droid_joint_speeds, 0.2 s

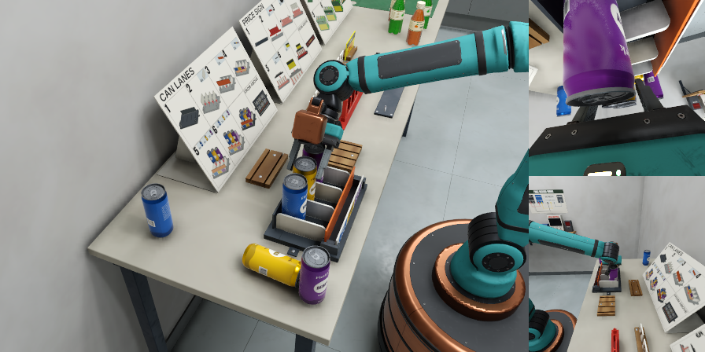R joints 14 -7 118 49 67 -97, 615 21 128, 31 64 -70, -90 43 0, 63. Camera 695 858 861, 2 -74 -67, -100 -2 -1

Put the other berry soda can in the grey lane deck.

[0.00, -0.06, -0.20, -0.08, 0.18, 0.21, 0.43]
